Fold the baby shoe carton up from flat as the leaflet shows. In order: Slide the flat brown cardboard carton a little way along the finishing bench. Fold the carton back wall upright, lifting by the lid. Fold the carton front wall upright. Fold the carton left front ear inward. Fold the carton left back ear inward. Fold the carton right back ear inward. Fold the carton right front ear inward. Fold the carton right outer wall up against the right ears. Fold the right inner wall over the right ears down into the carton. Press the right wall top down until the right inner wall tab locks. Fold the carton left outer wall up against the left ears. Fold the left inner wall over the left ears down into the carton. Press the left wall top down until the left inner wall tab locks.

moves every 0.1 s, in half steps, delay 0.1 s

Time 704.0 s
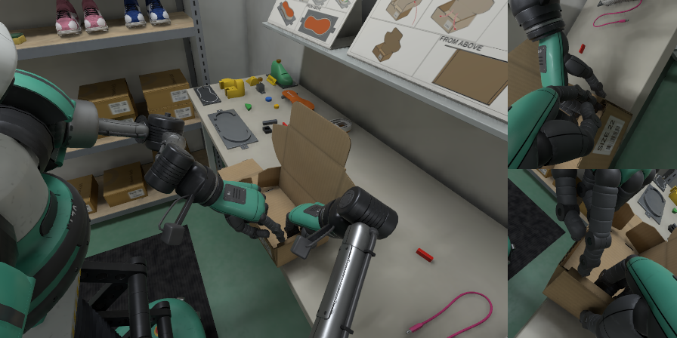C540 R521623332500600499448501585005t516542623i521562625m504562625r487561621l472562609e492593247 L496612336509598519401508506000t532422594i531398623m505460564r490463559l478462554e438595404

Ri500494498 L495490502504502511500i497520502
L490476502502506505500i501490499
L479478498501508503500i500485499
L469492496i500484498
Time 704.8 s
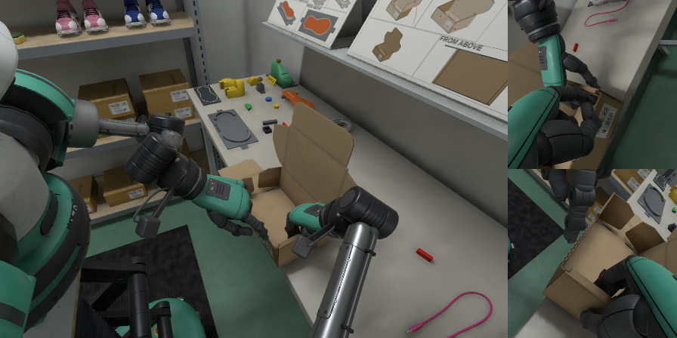C540 R522623332500600499448501586006t516542624i521562625m504562625r487561621l472562609e492593247 L486610335506598520401504510000t532423594i529391622m505460564r490463559l478462554e437595404

L482536500
L496538503
L504532502
L504518502
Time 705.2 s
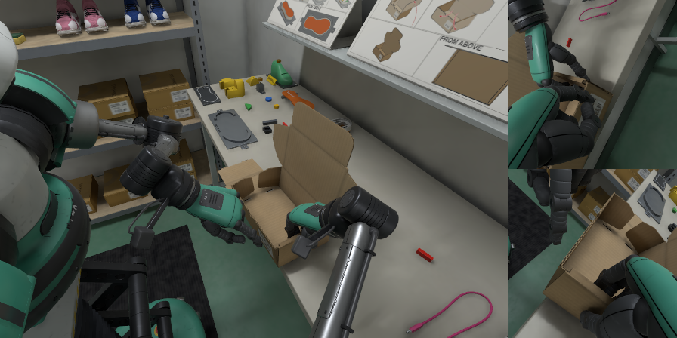C540 R522623333500600499448501586005t516542624i521562625m504562625r487561621l472562609e492593247 L485616335505598520401503510000t532423594i528391622m505460564r490463559l478462554e434598405

hold
L500502500
hold
Rt500508497m500498499 L502502501
Rt500509497i500493499m500497499 L510502503
Rt500510496i500493498 L517502506e503490504
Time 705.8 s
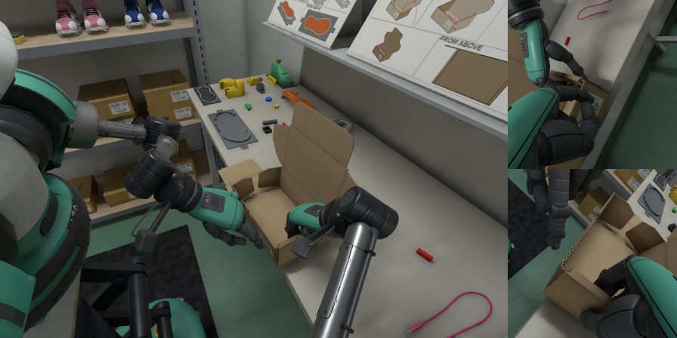C540 R522623332500600499448501586005t515542623i521562625m504562624r487561621l472562609e492593247 L485616335505598520401503510000t532423594i528391622m505460564r490463559l478462554e434598405

L517502506e503490504
L513504506e503492504
Rr501499500 L509504504
R500502500 L507502504
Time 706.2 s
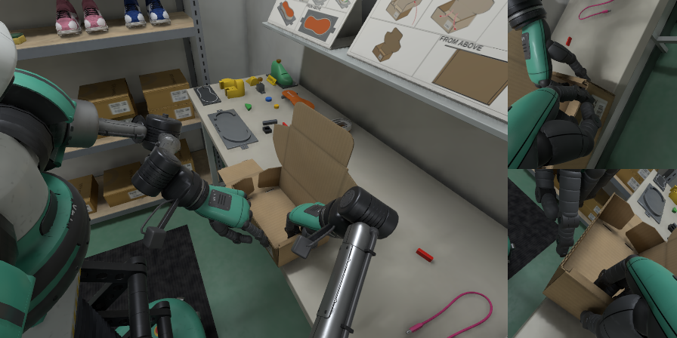C540 R522623333500600499448501586005t515542623i521562625m504562624r487561621l472562609e492593247 L488616336505598520401503510000t532423594i529391622m505460564r490463559l478462554e434597406

L506502505
L505502504500498500500i500498499
hold
L502502501i499497499
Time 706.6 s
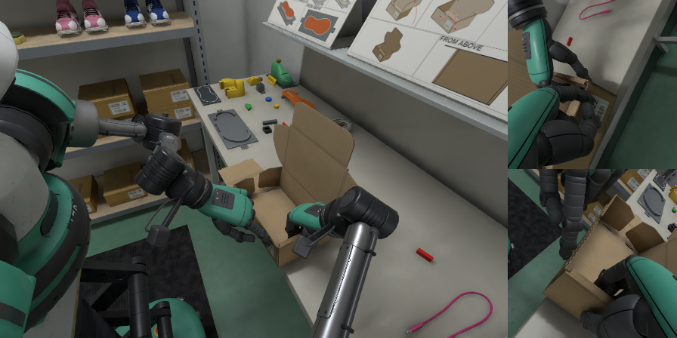C540 R522623333500600499448501586005t515542623i521562625m504562624r488561621l472562609e492593247 L489616337505598520401503510000t532423594i529392622m505460564r490463559l478462554e434597406

hold
hold
Li499497499
Rt502515494i499490497m500496498r500498499l500499500
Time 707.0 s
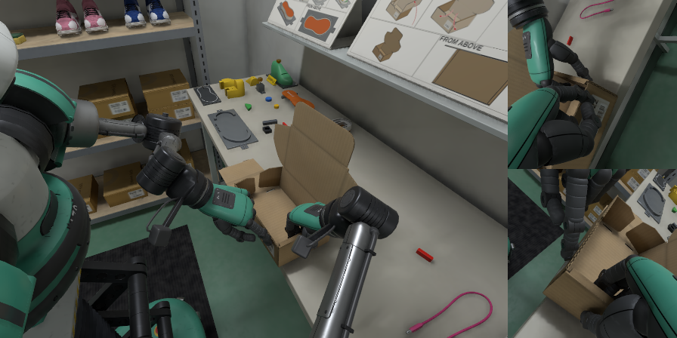C540 R522623333500600499448501586004t515542623i521561625m504561624r488560621l472561609e492593247 L490616337505598520401503510000t532423594i529391622m505460564r490463559l478462554e434597406

Rt502516494i499489497
Li499497499
Rt502516493
Rl500499500 L496500498i499496499
L487492496
L483468503498500495500
L486432515495498487500i500500499
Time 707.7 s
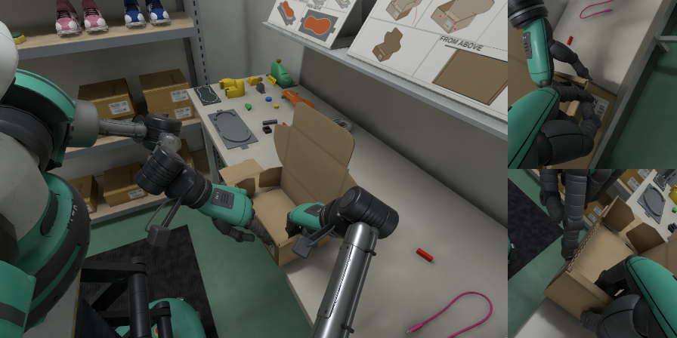C540 R522623333500600499448501586004t515542623i521562625m504561624r488560621l472560609e492593247 L488614337506598520401504510000t532423594i528387621m505460564r490463559l478462554e434596406

L499406529494494481500i501502500
L514400536490492480500i501503501
L532406540490492480500e503464521
L544412542492492480500e501462521
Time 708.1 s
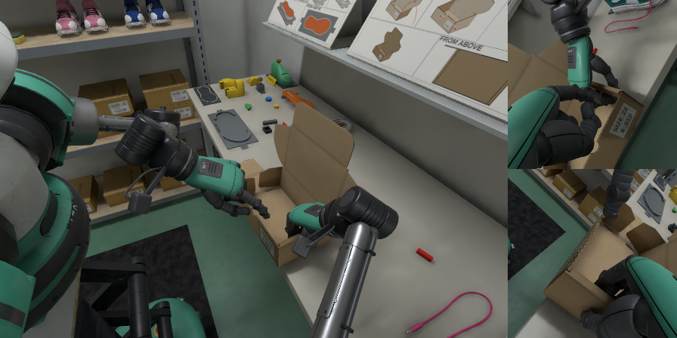C540 R522623333500600499448501586004t515542623i521562625m504561624r488560621l472560609e492593247 L490594343519597514402519505000t532423594i529390621m505460564r490463559l478462554e434591411

L552416543494492481500e503464517
L557418543493492483500e505466513
L559420542494494486500
L560418541496496489500
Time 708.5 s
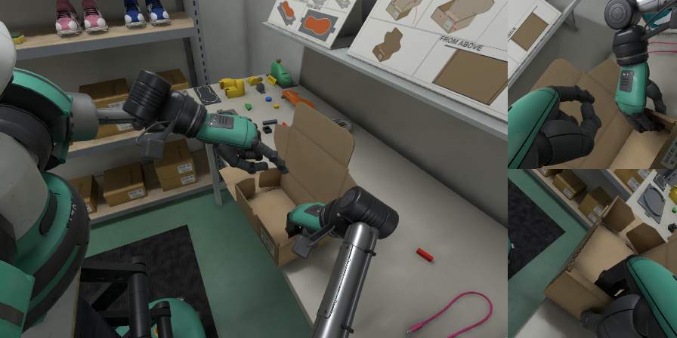C540 R522623332500600499448501586004t515542623i521562625m504561624r488560621l472560609e492593247 L500579351528595511404529499000t532423594i529390622m505460564r490463559l478462554e435584413

L566428543499498493500
L576442546499498493500
L587466549
L594492550
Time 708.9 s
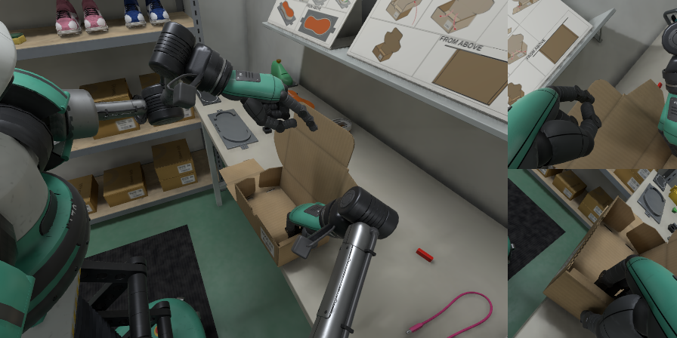C540 R522623333500600499448501586004t515542623i521562625m504561624r488560621l472560609e492593247 L517564361533594510406533497000t532423594i529390622m505460564r490463559l478462554e439578413

L579526539499500497500
L547558523
L513562506
L488536497
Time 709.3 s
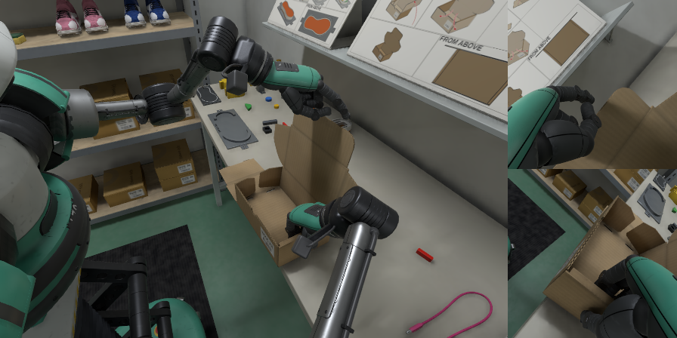C540 R522623333500600499448501586004t515542623i521562625m504561624r488560621l472560609e492593247 L528571367533594510406534497000t532423594i529390622m505460564r490463559l478462554e437581412

L477510489e491502509
L472502484
L472502484
L475502488
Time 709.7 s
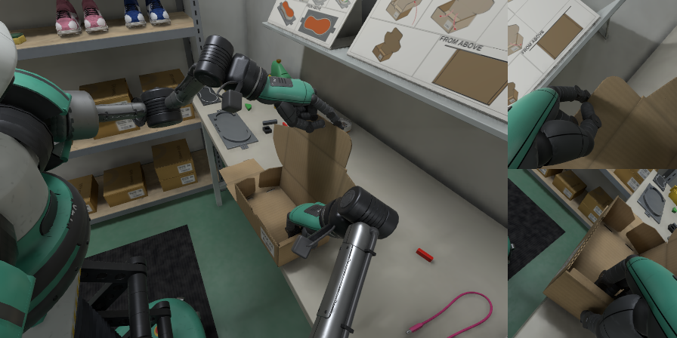C540 R522623333500600499448501586004t515542623i521562625m504561624r488560621l472560609e492593247 L523573365534593510406535497000t532423594i529390622m505460564r490463559l478462554e436582414

L478502489
L484502492
L489502495
hold
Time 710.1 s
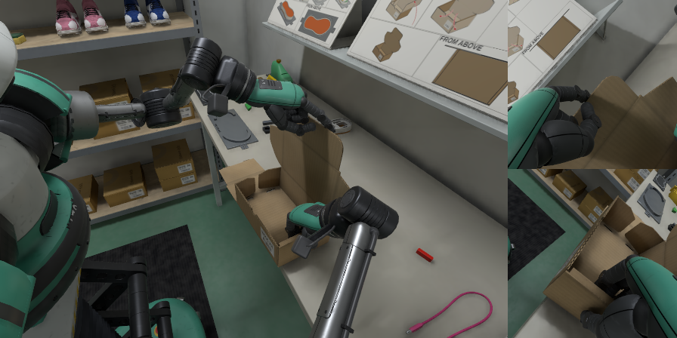C540 R522623333500600499448501586004t515542623i521562625m504561624r488560621l472560609e492593247 L519573363534593510406535497000t532423594i529390621m505460564r490463559l478462554e435583414

Rt501515494i500489496m501496498r500499500
Li500500499
hold
Rt502519492i499487495m500495498r500498499l500499500
Rt503525489i499484494m500494498r500497499
Rt503526488 Li500500501
Ri500483494m500493497l500499500
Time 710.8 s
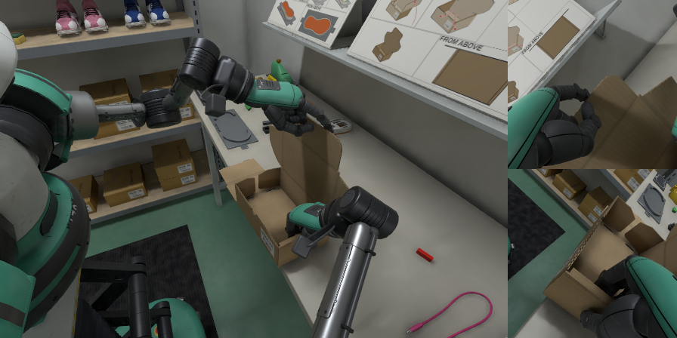C540 R522623333500600499448501586003t516543623i521561625m504561624r488560621l472559609e492593247 L519573363534594510406534497000t532423594i529389621m505460564r490463559l478462554e435583414

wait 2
L500500500
L504488502
L509474504
L504458502
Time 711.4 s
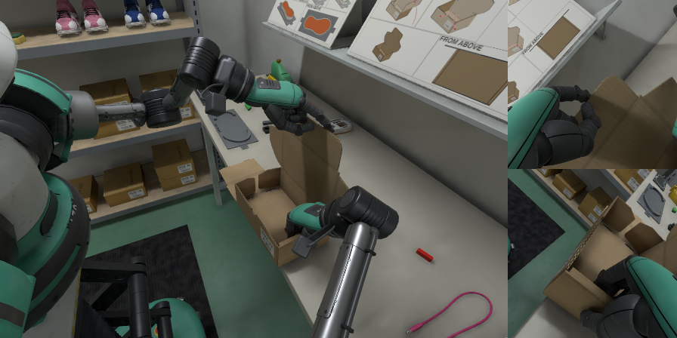C540 R522623333500600499448501586003t516542624i522561625m504561624r488560621l472559609e492593247 L520571363534594510406534497000t532423594i529390621m505460564r490463559l478462554e436581414

L491454496
L455464478
L425488463
L415524454501502503500e495506502
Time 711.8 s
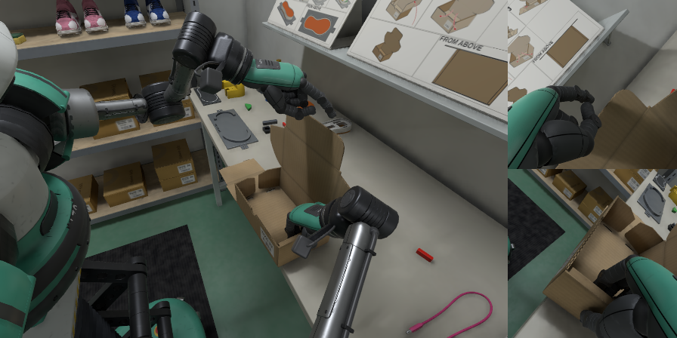C540 R522623333500600499448501586003t516542624i522561625m504561624r488560621l472559609e492593247 L513563359534593510406535497000t532423594i529390622m505460564r490463559l478462554e438578413

L428556456504502506500
L446582460503502508500
L457596466502502510500
L461600470504504515500
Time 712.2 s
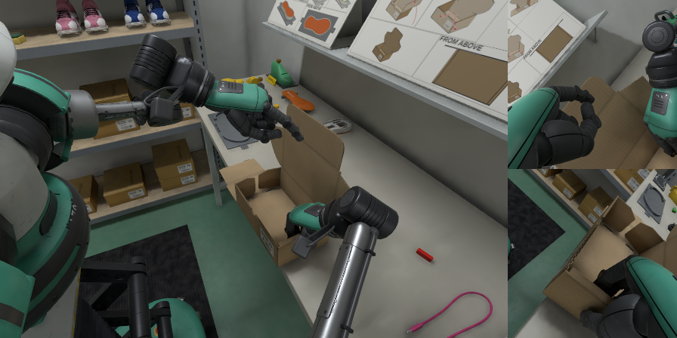C540 R522623332500600499448501586003t516542624i522561625m504561624r488560621l472559609e492593247 L502574352531594511405532498000t532423594i529390622m505460564r490463559l478462554e435584413

L462600473508508520500
Ri498482493 L464602474510510525500
L471600473511510528500
L492590456511510528500e522514468
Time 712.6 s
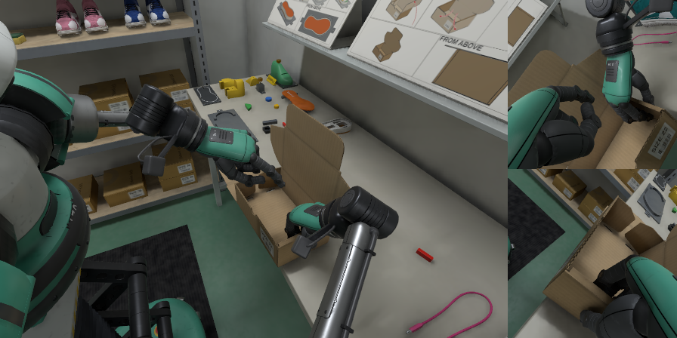C540 R522623333500600499448501586003t516542624i522561625m504561624r488560621l472559609e492593247 L494595346518597515402518505000t532423594i529390622m505460564r490463559l478462554e433592411

L513574442511510523500
L525550450506506514500
L526530470
L517514488
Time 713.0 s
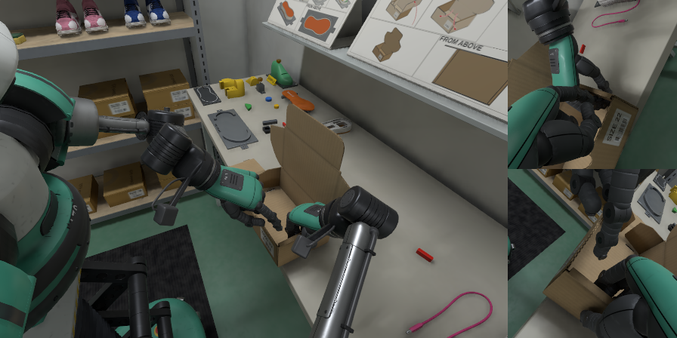C540 R522623332500600499448501586003t516542624i521561625m504561624r488560621l472559609e492593247 L496608337506598520401504510000t532423594i529390622m505460564r490463559l478462554e439593403

L506506496500500500500
L500502500
hold
hold
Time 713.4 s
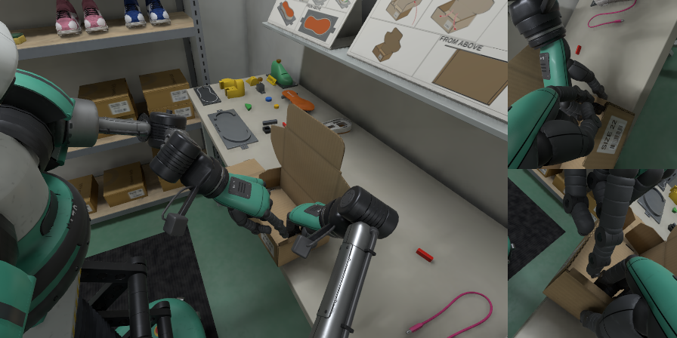C540 R522623333500600499448501586003t516542624i521561625m504561624r488560621l472559609e492593247 L497609336505598521401503510000t532423594i529390622m505460564r490463559l478462554e440593403

L500508500
L499514502500502500500
L499520502
L497520501
L497522501
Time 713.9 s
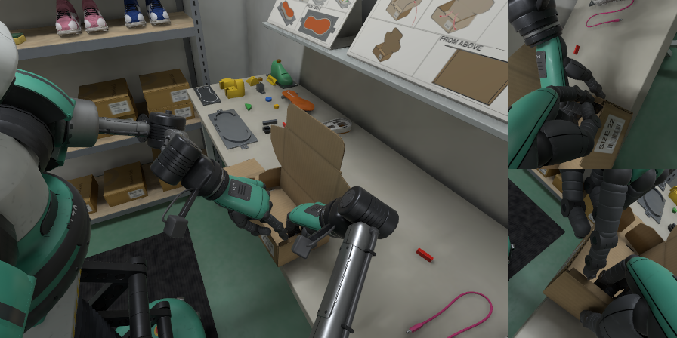C540 R522623333500600499448501586003t516542624i521561625m504561624r488560621l472559609e492593247 L497612336506598521401503511000t532423594i529390621m505460564r490463559l478462554e438594403

L495520502
L496518503
hold
Li501503501
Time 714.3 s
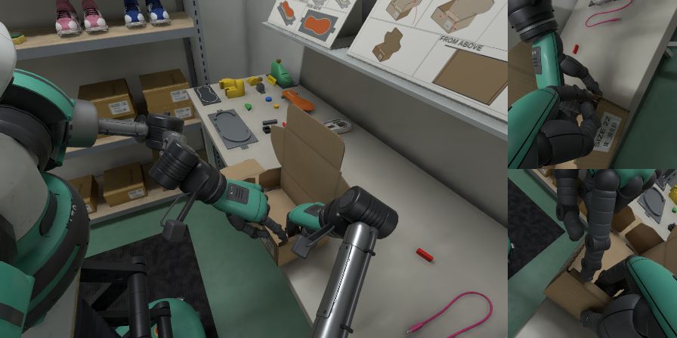C540 R522623333500600499448501586003t516542624i521561625m504561624r488560621l472559609e492593247 L496613336508598520401506511000t532423594i528387620m505460564r490463559l478462554e437595404

Rt502525488m501493497 Li501504501
hold
Rt501519491i499485494m501495498r500498500 L499516502i501505502
Rt500515493i499487495m500496498r500499500l500501500 L496524503
R500504500t500512495i499489496m500497499 L496530505i502506502
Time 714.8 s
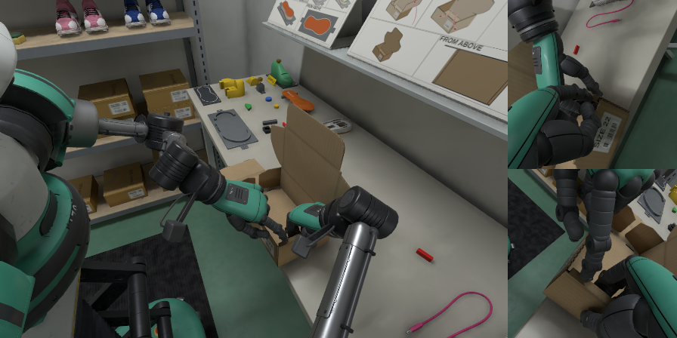C540 R522623333500600499448501586004t515542624i521561625m505561624r487560621l472559609e492593247 L496613336509598520401507511000t532423594i528386620m505460564r490463559l478462554e436596405

Rt500511496i499490497m500498499 L496532505i502507503
Rt501510496i500491497 L498532504
R503506499t501510497i500492497m500499499 L498532504i502509503
R502506501t501509497i500493498 L500530504i502511504
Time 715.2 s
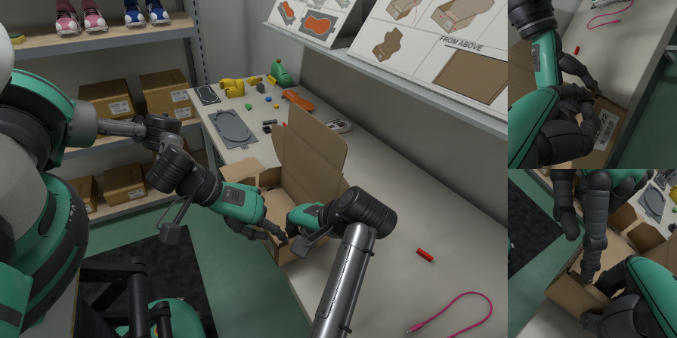C540 R521623332501600499448501586005t515540624i520561625m505561624r487559621l472559609e492593247 L496615336511598519401509512000t532423594i529382618m505460564r490463559l478462554e435597406

Li501516506
Ri500494498 Li501518507
Li501519507
Rm500500501 Li501520507
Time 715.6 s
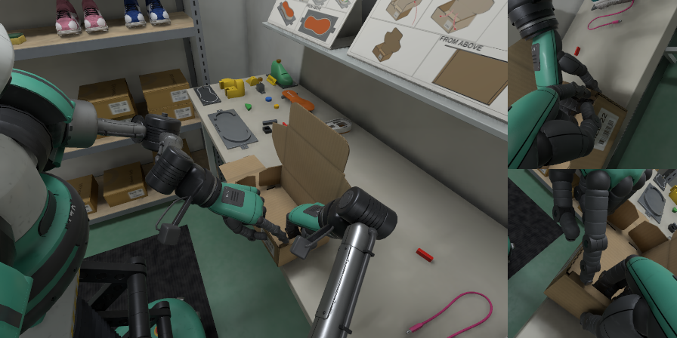C540 R521623332501600499448501586005t514540624i520561625m505561624r487559621l472559609e492593247 L496615337512598519401510512000t532423594i529382618m505460564r490463559l478462554e434597406

R502506501 Li501521507
Ri500494498 L501522503i501522508
Rm500499499 L504516502i501523508
Rt502508497 L504510502
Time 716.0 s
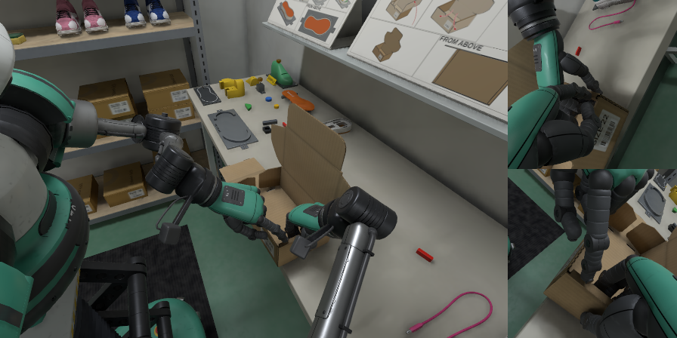C540 R521623333501600499448501586005t515541624i520561625m505561624r487559621l472559609e492593247 L496614337512598519401510511000t532423594i529386620m505460564r490463559l478462554e435596406

R503504499 L503506499i501521506
R502502501 L503502499i501521506
L501500498
L500496500i500517504
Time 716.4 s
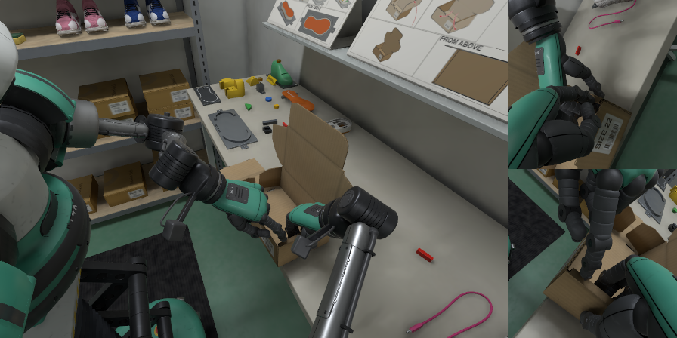C540 R521623333500600499448501586005t516541623i521562625m505561624r487560621l472559609e492593247 L497612336508598520401506511000t532423594i530396624m505460564r490463559l478462554e437595404

L500494500i499515503
L499490502i499509502
R500502500 L499484502i499498500
L499488502i499489498
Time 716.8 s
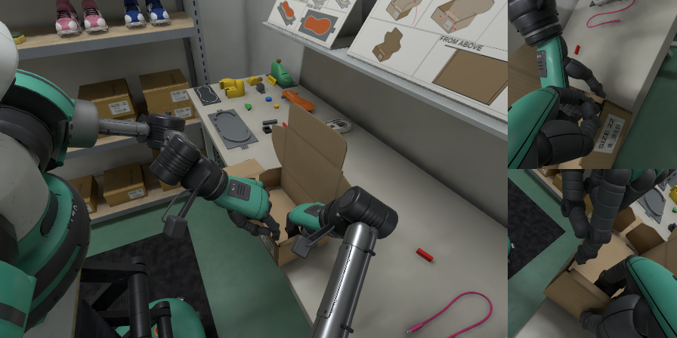C540 R522623333500600499448501586005t516541623i521562625m505561624r487560621l472559609e492593247 L497610337506598520401504511000t532423594i529406626m505460564r490463559l478462554e439594403

L499496502i499488497
L499502502500500500500i500491497
Li500492497
L500502500
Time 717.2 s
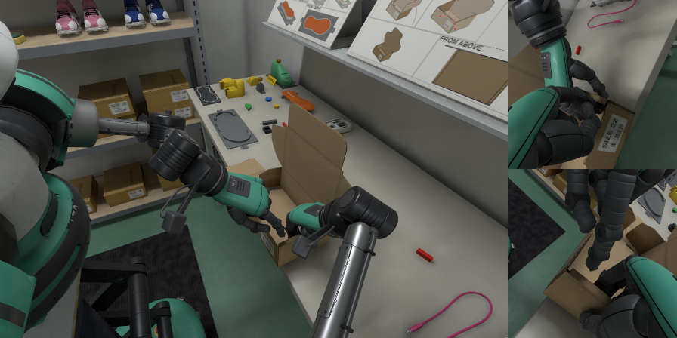C540 R522623333500600499448501586006t516541623i521562625m505561624r487560621l472559609e492593247 L497609337506598520401504511000t532423594i529393622m505460564r490463559l478462554e439594403

R500500500t500504499i500497499m500499500 L495494511500502500500i500497499e497488512
Rt500501500i500500501m500499500r500500501 L487482531501504503500
R500498500t500499500i500501500m500501500r500501500l500501500 L480476550500506504500
Rt500498500i500501500m500502500r500502500l500502500 L476478559499508506500
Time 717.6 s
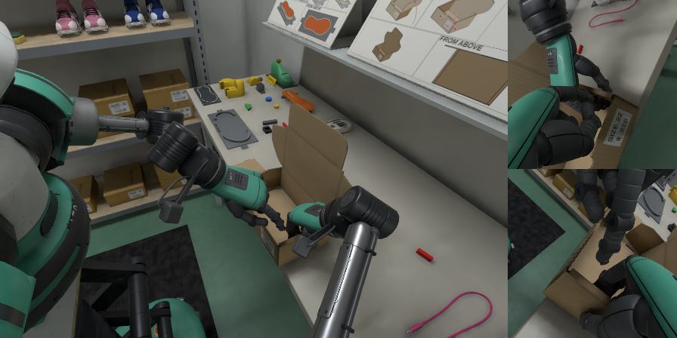C540 R522622333500600499448501586007t515540624i521563626m505562624r487560622l472560609e492593247 L495605342505598520401502514000t532423594i528390621m505460564r490463559l478462554e436592408

Rt500498500i500502500m500503500r500503499l500503500 L476484562500510504500
Rt500497500i500503500m500503500r500503500l500504500 L480490564499512502500
R500490500t500487500i500508499m500509500r500509500l500509500 L485496566499514502500
R500470500t500482501i500513500m500514501r500510500l500512501 L491498569497516501500
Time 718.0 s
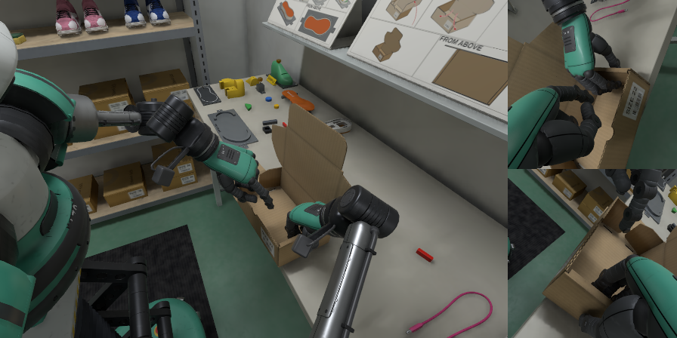C540 R522621333500600499448501586022t515532624i521569625m505569624r487567622l472567609e492593247 L490603357505598519403500523000t532423594i528390621m505460564r490463559l478462554e425590419

R500444500t500484500i500510500m500511501r500510500l500512500 L495498569497516501500
R500422500i500504500m499505500r500507500l500508500 L498498568497514501500
R499422497499508497500t500496500m499499500 L501500567497514501500
R496444489494522495500l500502500 L504502569497514501500
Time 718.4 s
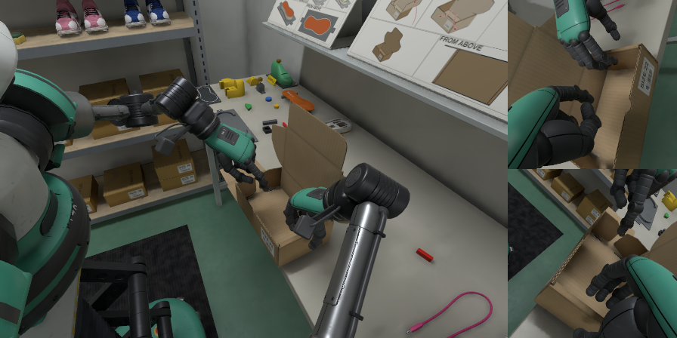C540 R522608332501600499450501586041t515519624i521575625m504577625r487575622l472577609e495588248 L490602369506598517405500532000t532423594i528390621m505460564r490463559l478462554e412588427

R494466484488532492500e502476472 L504502555499510502500
R494472484487536489500 L502500528500506500500
R494472484487536489500
R494472484489536490500
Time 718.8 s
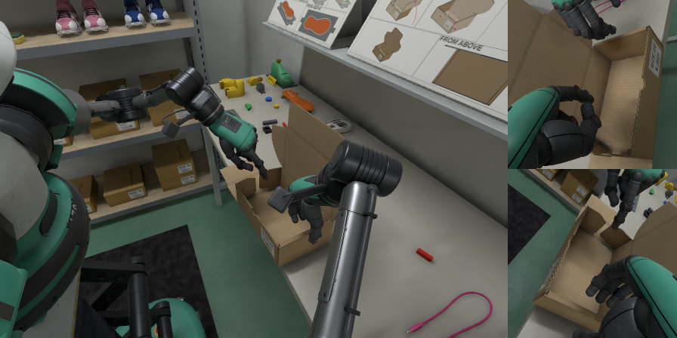C540 R521600328507599489475513596042t515519625i521575625m504575625r487576622l473578609e495584243 L490602376507598516407500537000t532423594i528390621m505460564r490463559l478462554e406586429

R494474486489536490500
R494474490487536489500
R495478493490528493500
R497490496495514496500
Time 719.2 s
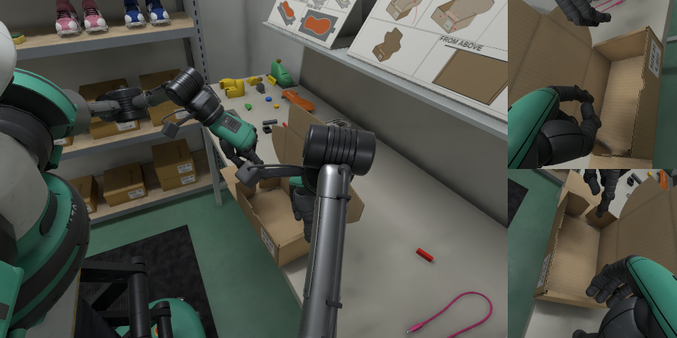C540 R520595326509598480496520598042t515519625i521575625m504575625r487576622l473578609e496580241 L490602376507598516407500537000t532423594i528390621m505460564r490463559l478462554e406586429

R498500499
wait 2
R500502500
Ri500501500
Rt515506500i501511500m500505501r500501500
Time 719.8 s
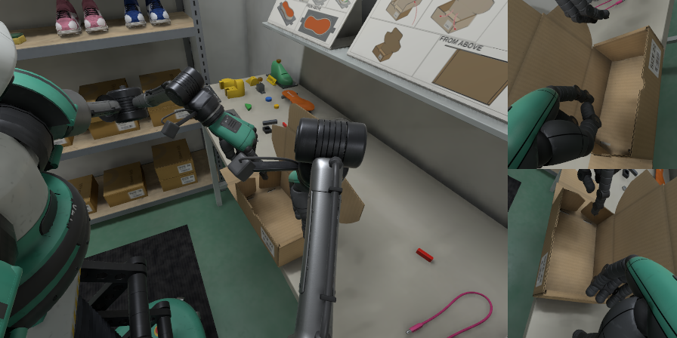C540 R520595326509598480497520598042t515519625i521575625m504575625r487576622l473578609e496580241 L490602376507598516407500537000t532423594i528390621m505460564r490463559l478462554e406586429

Rt541527492i503533496m500521503r499512501l499504499
Rt552549477i505555482m500548498r498534498l496512498
Rt537563461i505551476m501561485r496553487l491529489
Rt504562455i503533478m501549480r496553477l489537480
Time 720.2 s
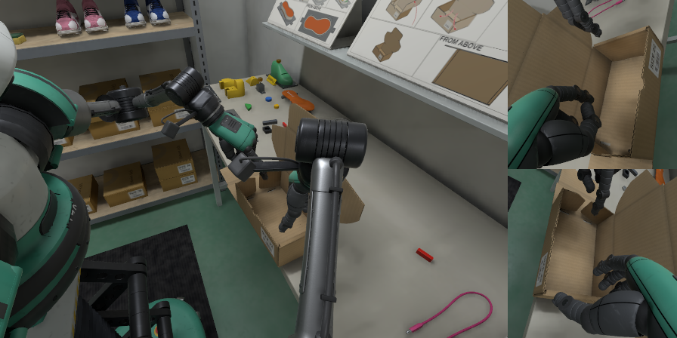C540 R520595326509598480497520598044t573573596i526633607m504632620r484620616l466599604e496580241 L490602376507598516407500537000t532423594i528390621m505460564r490463559l478462554e406586429

Rt487540470i501514488r497534479l492530480
Rt491516487m500511491r500510492l497510493
Rt496502500i501498503m500498501r501498502l500502498
Rt496492510i502488511m500451519r502469518l501491507
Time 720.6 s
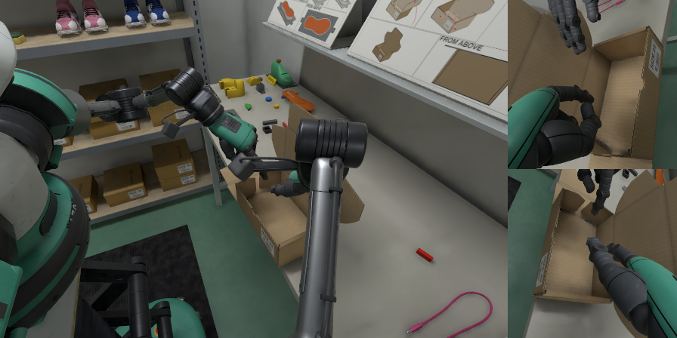C540 R520595326509598480497520598028t561600577i527640601m504645611r483638604l461617591e496580241 L490602376507598516407500537000t532423594i528390621m505460564r490463559l478462554e406586429

Rt487486516i502476518m501403499r505420509l506456514
Rt477481516i502480514m501404457r507402468l514424492
Rt478485511i502486508m500443442r505431443l515431460
Rt485491505i500491505m500485460r502476448l515465453
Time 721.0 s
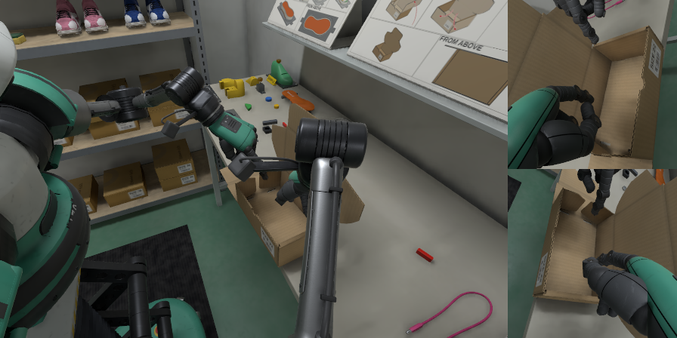C540 R520595326509598480497520598000t539582594i529618618m505541581r490538583l473542586e496580241 L490602376507598516407500537000t532423594i528390621m505460564r490463559l478462554e406586429

Rt493497499i500492504l506494472
Rt498498499m500500493r500501493l499501490
Rm500501495l499501497
Rr500501499l500501497 Le505516494
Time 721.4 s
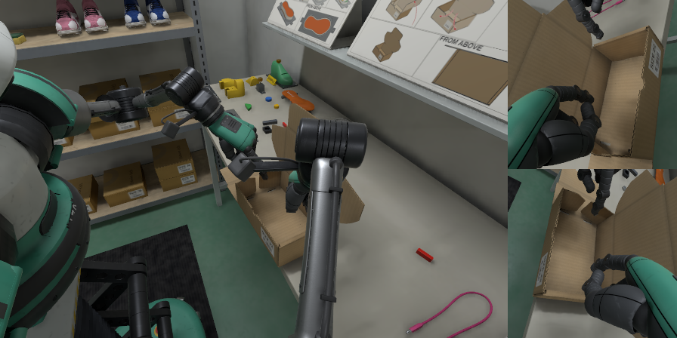C540 R520595326509598480497520598000t533578594i529610621m505540565r490537560l477537556e496580241 L490602376507598516407500537000t532423594i528390621m505460564r490463559l478462554e406586429

Le509536482
Le512552470
Le514552467
hold
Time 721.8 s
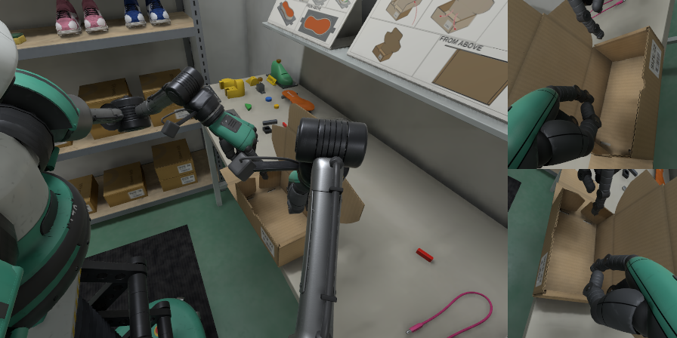C540 R520595326509598480497520598000t533578595i529610621m505540564r490538559l478538554e496580241 L490602376507599516407500537000t532423594i528390621m505460564r490463559l478462554e408595425

L500502500
hold
hold
R497502516494508499500 L482510542498510490500
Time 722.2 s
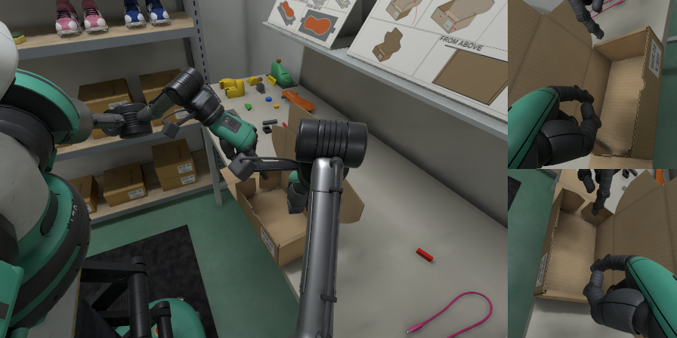C540 R520595326509598480497520598000t533578595i529610621m505540564r490538559l478538554e496580241 L490602376507598516407500537000t532423594i528390621m505460564r490463559l478462554e408596424

R494504530490516497500 L463518580496518480500e364482536
R490508539490518497500 L454524595495522478500
R490510535491516496500 L455524583495522478500e347432530
R494514526492514498500 L463524567497520479500e367412522
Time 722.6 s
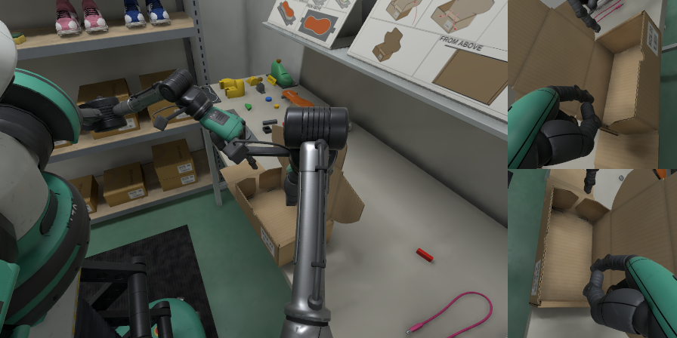C540 R518596333508596473508527596000t533578595i529610621m505540564r490538559l478538554e498579248 L483605392522597512414514549000t532423594i528390621m505460564r490463559l478462554e380589431

R497516521492512498500 L473522547496518480500e401426507
R496516518495510497500 L480522532496514480500e428478487
R493518519495510497500 L477524529496512480500
R489522522492512498500 L463536531497512474500
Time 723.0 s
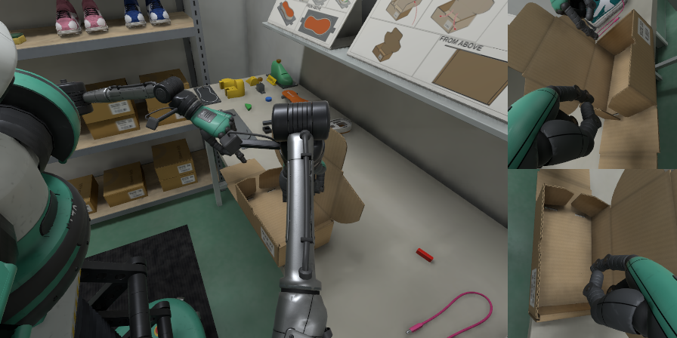C540 R517599336507594468516531594000t533578595i529610621m505540564r490538559l478538554e499579253 L479609400537593507423526559000t532423594i528390621m505460564r490463559l478462554e362584429

R488532525490516497500 L451552532496510467500
R486544524488514497500 L446564525495508464500
R487554522490512497500 L452564512496508462500
R489560517492510498500 L462558501499500462500
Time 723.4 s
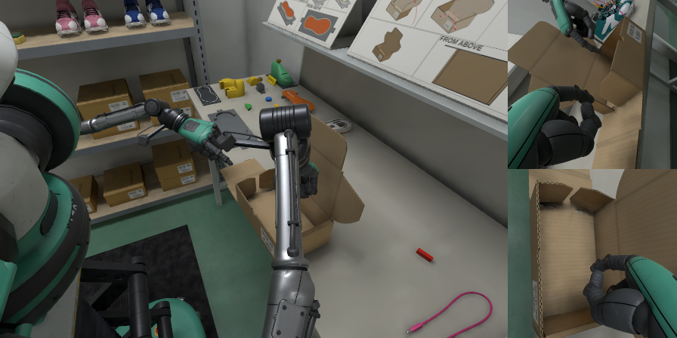C540 R514606341504591460525538589000t533578595i529610621m505540564r490538559l478538554e499581260 L469620404558581500436545562000t532423594i528390621m505460564r490463559l478462554e346604407

R495564511492508498500 L467554495503492462500
R497564505 L471554490505486462500
R497562501e494516495 L476556490505486462500
R498548499 L481568489502486463500
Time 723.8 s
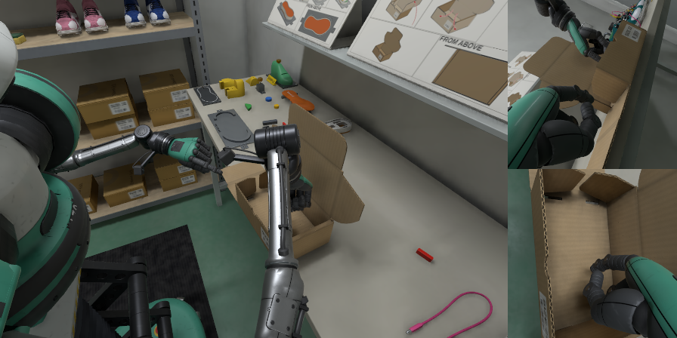C540 R514619342503590456529541586000t533578595i529610621m505540564r490538559l478538554e497585261 L464630403577563507446560559000t532423594i528390621m505460564r490463559l478462554e341615379

R501532498 L489578486501484467500e521532388
R500522500 L511578486500484473500e525524434
R500518500 L534566490501486480500e528520480
R498516499 L531542495e521516502
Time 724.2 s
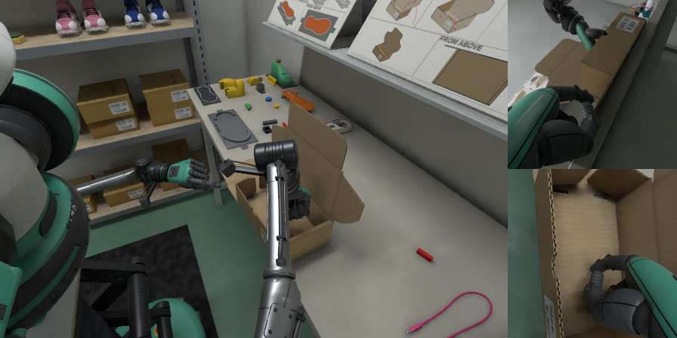C540 R514623343504590458529540587000t533578595i529609622m505540564r490538559l478538554e497586260 L465644400587546515453571553000t532423594i528390621m505460564r490463559l478462554e346621363

L516520499e509506504
Le499500502
Ri501502499
Ri501503499
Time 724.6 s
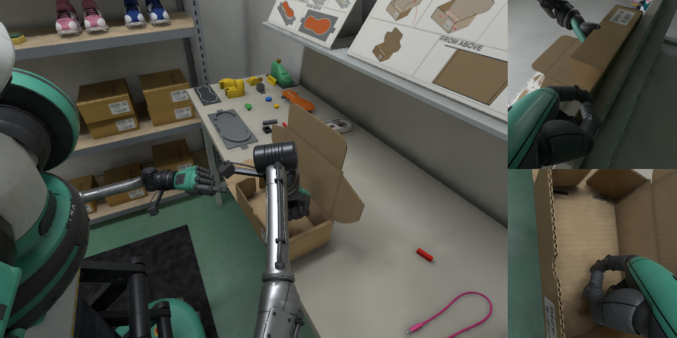C540 R514623343504591459529538588000t533578595i528608622m505540564r490538559l478538554e497587259 L467646400588545516453571553000t532423594i528390621m505460564r490463559l478462554e347622363

hold
Ri501503499
R501514498i501503498
L503502504
Ri501504498
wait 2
